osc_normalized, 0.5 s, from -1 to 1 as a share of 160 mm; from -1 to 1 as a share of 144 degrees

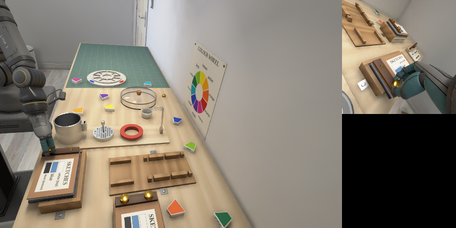R 256 -344 875, 1 2 -100, 22 -97 -1, 13, tips 11 28 104, 20 52 105, 4 54 105. Base. Camera 437 -879 1350, 29 79 -54, 95 -27 13

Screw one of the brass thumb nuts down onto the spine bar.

[0.005, -0.008, 0.006, -0.003, 0.003, -0.375, 1.00, 0.000, 0.000, 0.000, 0.000, 0.000, 0.000, 0.000, 0.000, 0.000, 0.000, 0.000, 0.000]
